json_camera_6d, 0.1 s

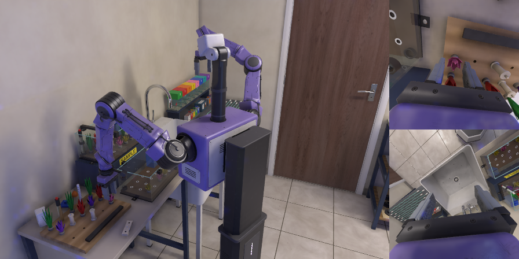R 52 -337 1692, 1 91 41, -72 29 -63, 94. L -414 317 1431, 1 91 41, -40 38 -83, 44. Base. Camera 929, -1 -91 -41
{"right": {"position": [0.052, -0.337, 1.692], "rotation": [0.697, 0.290, -0.656, -0.717, 0.294, -0.632], "gripper": 0.094}, "left": {"position": [-0.414, 0.317, 1.431], "rotation": [0.918, 0.155, -0.365, -0.397, 0.382, -0.835], "gripper": 0.044}, "base": [0.000, 0.000, 0.000]}

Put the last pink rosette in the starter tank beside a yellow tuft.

{"right": {"position": [0.052, -0.337, 1.692], "rotation": [0.697, 0.289, -0.656, -0.717, 0.294, -0.632], "gripper": 0.094}, "left": {"position": [-0.414, 0.334, 1.438], "rotation": [0.915, 0.158, -0.372, -0.404, 0.381, -0.832], "gripper": 0.044}, "base": [0.000, 0.000, 0.000]}
